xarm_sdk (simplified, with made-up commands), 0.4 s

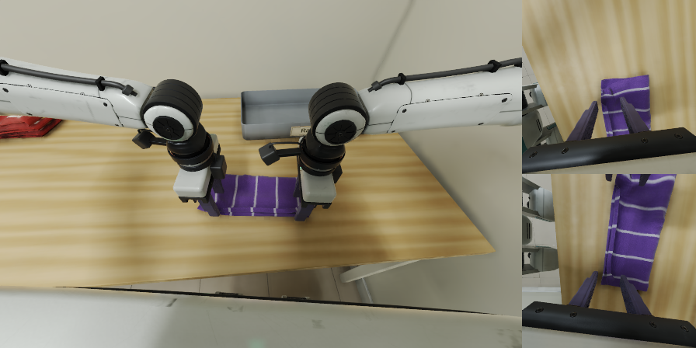R 353 -80 43, 2 0 -100, 100 0 2, 52. L 354 127 43, 4 0 -100, 100 1 4, 52. Base. Head 3 53. Camera 144 4 437, 60 3 -80, 5 -100 0
right.set_servo_cartesian([352.9, -80.2, 42.7, 178.6, -0.2, 90.2])
right.set_gripper_position(345)
left.set_servo_cartesian([354.4, 126.8, 42.5, 177.9, 0.1, 90.4])
left.set_gripper_position(346)
base.move(0.0, 0.0, 0.0)
head.move(3.0, 52.7)

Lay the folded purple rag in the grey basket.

right.set_servo_cartesian([351.2, -80.3, 32.3, 182.9, 0.1, 90.2])
right.set_gripper_position(319)
left.set_servo_cartesian([352.3, 127.7, 23.6, 177.9, 0.1, 90.4])
left.set_gripper_position(320)
head.move(3.0, 52.6)
